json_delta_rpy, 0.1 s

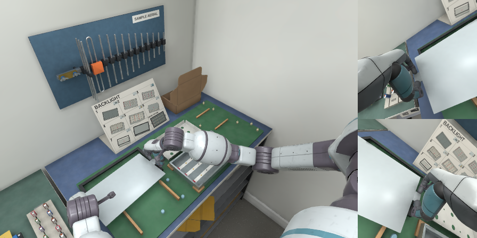R 727 34 902, -1 0 -100, 100 6 -1, 14, tips 24 33 134, 26 81 136, 9 55 83. L 709 401 902, -1 -1 -100, -100 -5 1, 14, tips 24 -34 133, 26 -81 136, 8 -55 82. Base. Camera 162 448 1783, 52 -54 -65, -71 -70 1

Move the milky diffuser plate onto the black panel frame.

{"right": {"position": {"x": 13.2, "y": 3.3, "z": -1.6}, "rotation": {"roll": -0.1, "pitch": 0.1, "yaw": -0.7}, "grip": 0.00}, "left": {"position": {"x": 18.2, "y": 3.1, "z": -1.1}, "rotation": {"roll": -0.1, "pitch": 0.2, "yaw": -0.8}, "grip": 0.00}}
